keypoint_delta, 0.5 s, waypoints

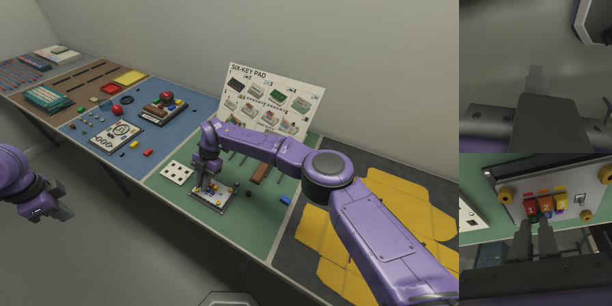R -97 587 364, -23 91 -36, 85 0 -53, 14. L -433 488 213, 0 100 0, 63 0 -78, 0. Base. Camera 638, 0 75 66, 100 0 0

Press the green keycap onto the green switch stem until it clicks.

R500494500487499507513499492 L500500500 B500500500
